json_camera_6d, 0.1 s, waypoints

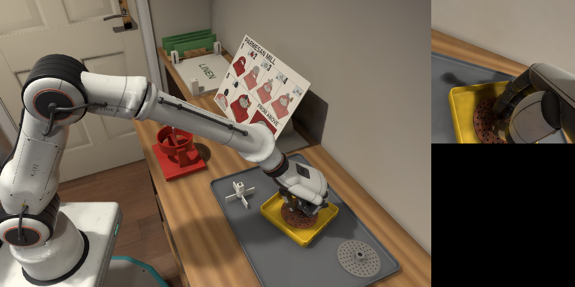R 237 180 913, 5 75 66, 100 1 -10, 11, tips 21 50 176, 33 82 177, 8 82 178, -14 61 80, -31 59 72. Camera 786, -4 -75 -66
{"arm": {"position": [0.237, 0.180, 0.913], "rotation": [0.082, -0.660, 0.747, 0.995, 0.015, -0.096], "gripper": 0.011, "thumb": [0.021, 0.050, 0.176], "index": [0.033, 0.082, 0.177], "middle": [0.008, 0.082, 0.178], "ring": [-0.014, 0.061, 0.080], "little": [-0.031, 0.059, 0.072]}}

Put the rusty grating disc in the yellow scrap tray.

{"arm": {"position": [0.236, 0.182, 0.915], "rotation": [0.083, -0.660, 0.747, 0.995, 0.014, -0.097], "gripper": 0.000, "thumb": [0.021, 0.059, 0.172], "index": [0.032, 0.077, 0.176], "middle": [0.008, 0.076, 0.175], "ring": [-0.014, 0.061, 0.079], "little": [-0.030, 0.059, 0.072]}}
